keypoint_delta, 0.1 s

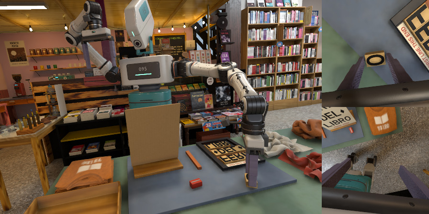R -295 -60 861, 0 100 0, -98 0 19, 128. L 288 384 527, 0 100 0, 34 0 94, 59. Base. Camera 423, -2 20 98, 100 8 0

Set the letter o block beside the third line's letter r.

R500500500 L500500500495500488505500512 B500500500
